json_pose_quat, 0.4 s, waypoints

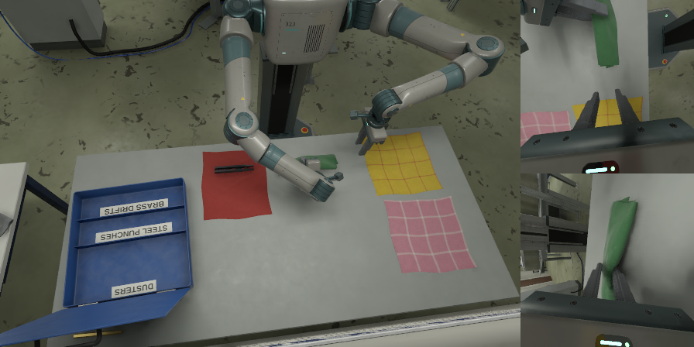R 507 -18 906, -74 0 -67, 67 0 -74, 25. L 514 188 1013, 0 0 -100, -100 0 0, 38. Base. Camera 1103 -310 2045, -45 9 -89, 12 99 4
{"right": {"position": [0.507, -0.018, 0.906], "rotation": [0.289, -0.646, -0.645, 0.287], "gripper": 0.025}, "left": {"position": [0.514, 0.188, 1.013], "rotation": [0.002, -0.707, 0.708, 0.000], "gripper": 0.038}, "base": [0.000, 0.000, 0.000]}

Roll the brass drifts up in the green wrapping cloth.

{"right": {"position": [0.506, -0.018, 0.909], "rotation": [0.248, -0.665, -0.660, 0.247], "gripper": 0.048}, "left": {"position": [0.513, 0.188, 1.014]}}
